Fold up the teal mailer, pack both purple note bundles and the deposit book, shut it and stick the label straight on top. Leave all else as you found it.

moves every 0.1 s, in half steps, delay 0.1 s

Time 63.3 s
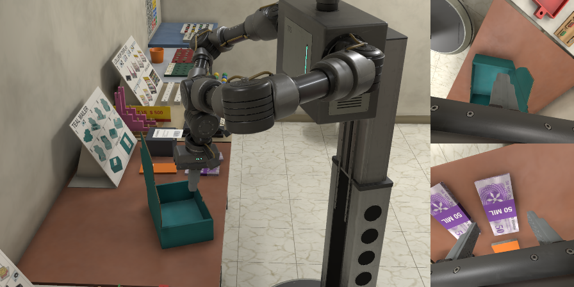C527 R490742680486599501491500400083e497648736 L485692552486598511404489475000e516605492

hold
hold
hold
R503500501 L503498501
L505498502
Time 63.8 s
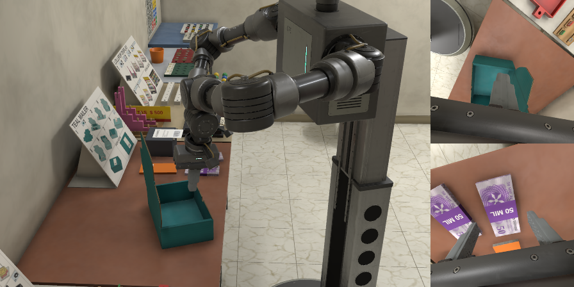C527 R490742680486599501490500400083e497648736 L484692552486598511404489476000e516605492

hold
hold
hold
R500518500
R500536500
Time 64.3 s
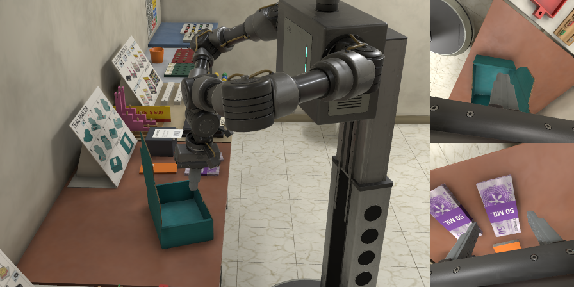C527 R490742680486599501491500400083e497648736 L485691552486598511404489476000e516605492

R498542501
R497538499500498500496
R499528498
R502520499
R500510500
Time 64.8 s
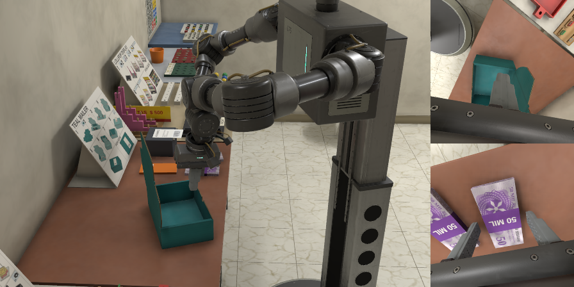C527 R490751680486599501491500400079e499653735 L485691552486598511404489476000e516605492

hold
hold
R501500502500500500470
hold
hold
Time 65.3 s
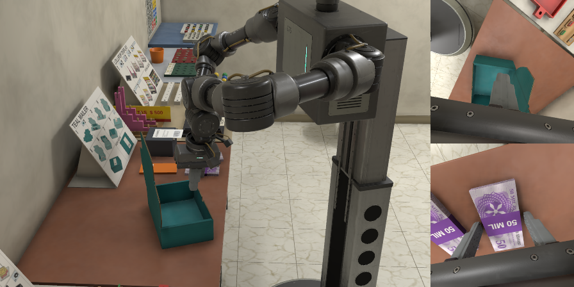C527 R490752680486599501491500400064e500653735 L485692552486598511404489476000e516605492

hold
hold
hold
R502470495
R500438487500496500500e478468495
R489414472500476500500e464452488
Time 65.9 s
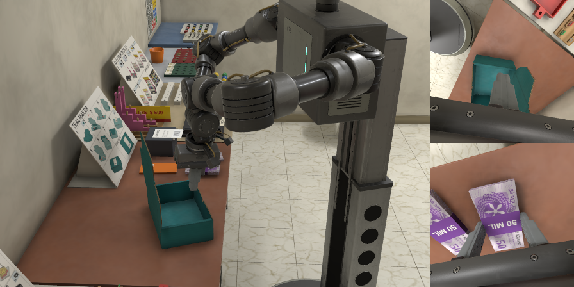C527 R490749680486599501492500400058e499653736 L485692553486598511404489476000e516605492

R476408458500450500500
R462414445500424500500
R452428434502410499500
R454444420502404499500
R460456408500402500500
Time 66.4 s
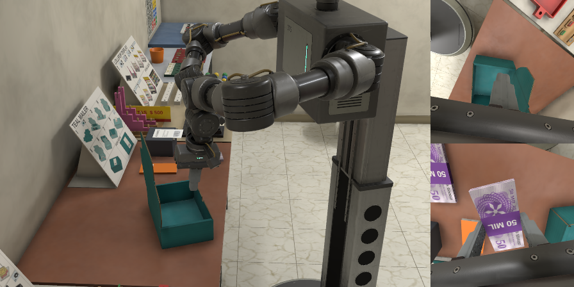C527 R482728667488599494545500411058e490641731 L485692552486598511404489476000e516605492

R473474398500402500500e452484425
R482488394500402500500e455492413
R487496391501404502500e458494405
R489498390498404501500e465494400
R491500390498404501500
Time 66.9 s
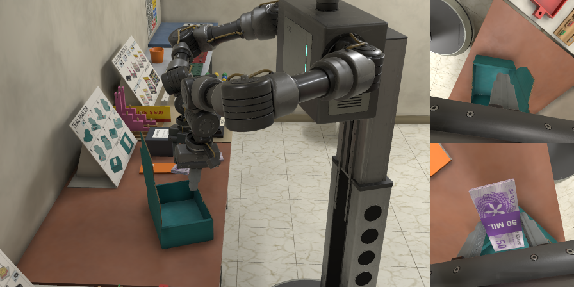C527 R476724641497599487597500475058e478638711 L485692552486598511404489476000e516605492

R491500390500412500500
R490500379500442500500
R491506374
R491532381
R492564402499500503500
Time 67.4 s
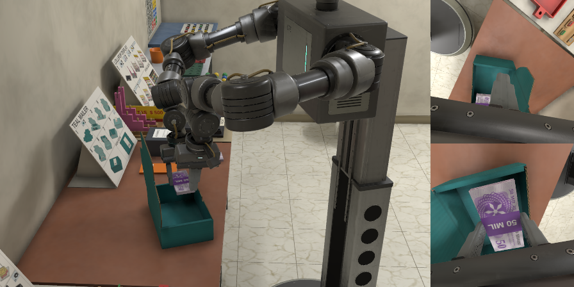C527 R474725612505599487597499525058e473637681 L485692552486598511404489476000e516605492

R495592441
R498602477e527554459
R499590498
R500568504
R500542504
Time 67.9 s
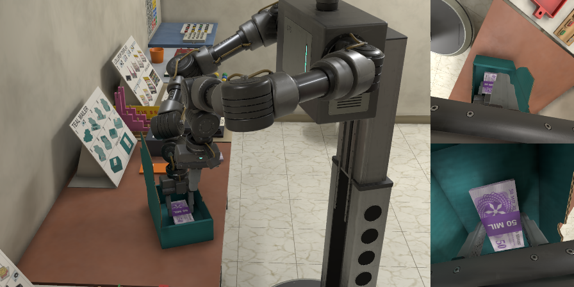C527 R473746601504599487597500526058e478649664 L485692552486598511404489476000e516605492

R501524502500500500514
R501510502500500500500
hold
hold
R498500501
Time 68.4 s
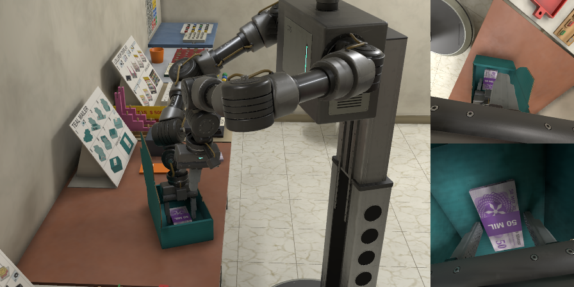C527 R473751601504599487597500526072e480652663 L485692552486598511404489476000e516605492

hold
R500500500
hold
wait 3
R500470504
R497438508
